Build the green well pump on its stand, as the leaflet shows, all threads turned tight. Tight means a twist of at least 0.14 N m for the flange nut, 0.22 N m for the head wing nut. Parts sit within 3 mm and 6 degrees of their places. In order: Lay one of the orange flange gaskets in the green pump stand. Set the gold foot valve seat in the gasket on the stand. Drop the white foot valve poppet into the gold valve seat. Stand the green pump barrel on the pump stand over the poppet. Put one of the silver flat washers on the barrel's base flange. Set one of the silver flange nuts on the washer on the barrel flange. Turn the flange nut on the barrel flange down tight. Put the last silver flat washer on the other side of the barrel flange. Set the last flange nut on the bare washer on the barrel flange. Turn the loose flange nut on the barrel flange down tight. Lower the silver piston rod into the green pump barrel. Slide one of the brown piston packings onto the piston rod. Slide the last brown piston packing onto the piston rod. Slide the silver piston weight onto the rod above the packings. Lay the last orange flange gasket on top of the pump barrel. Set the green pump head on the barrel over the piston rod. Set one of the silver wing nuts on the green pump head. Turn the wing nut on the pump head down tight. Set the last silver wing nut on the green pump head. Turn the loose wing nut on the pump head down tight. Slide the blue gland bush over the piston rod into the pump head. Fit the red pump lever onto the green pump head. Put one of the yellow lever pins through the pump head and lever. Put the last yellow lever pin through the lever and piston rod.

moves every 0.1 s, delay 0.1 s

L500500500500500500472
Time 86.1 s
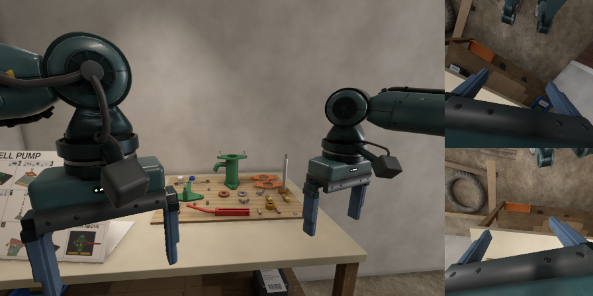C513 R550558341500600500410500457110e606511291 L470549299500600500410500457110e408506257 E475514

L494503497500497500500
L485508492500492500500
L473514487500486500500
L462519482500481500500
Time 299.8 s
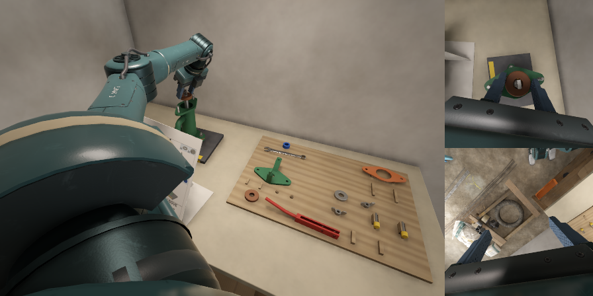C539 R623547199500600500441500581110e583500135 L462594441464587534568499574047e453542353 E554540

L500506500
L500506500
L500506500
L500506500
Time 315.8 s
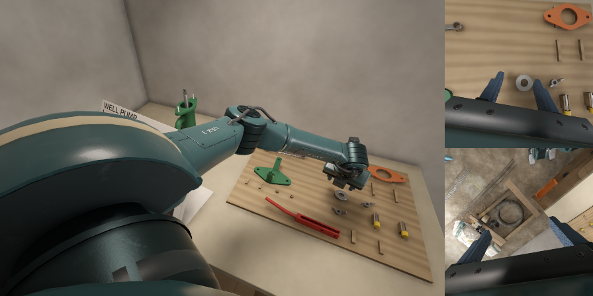C539 R623547199500600500441500581110e583500136 L599637367534587536574499433056e511564338 E554540

hold
hold
hold
hold
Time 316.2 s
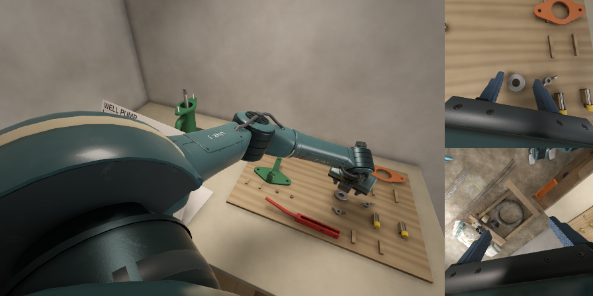C539 R623547199500600500441500581110e583500136 L601638366535587536573499432056e511564337 E554540

L500509500
L500519500
L500523500
L500519501
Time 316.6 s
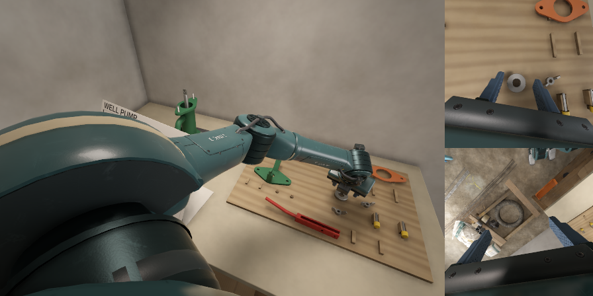C539 R623547199500600500441500581110e583500136 L601643366535587536573499432056e513568335 E554540

L500511500
hold
hold
L500499500500500500478
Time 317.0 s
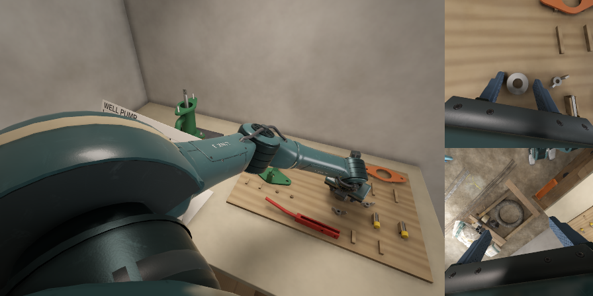C539 R623547199500600500441500581110e583500136 L601647366535587536573499432056e514569333 E554540

hold
L500500500
hold
hold
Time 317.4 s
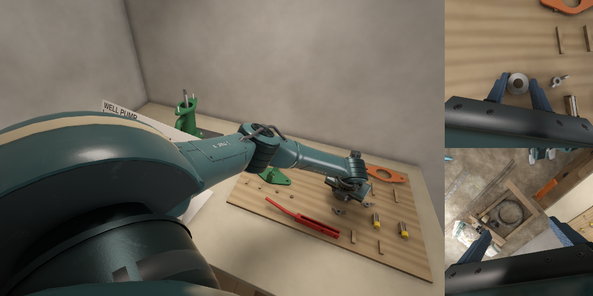C539 R623547199500600500441500581110e583500136 L601647366535587536573499432041e514569334 E554540

hold
hold
L500500500500500500504
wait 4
L500489500
L497477502
L484472510
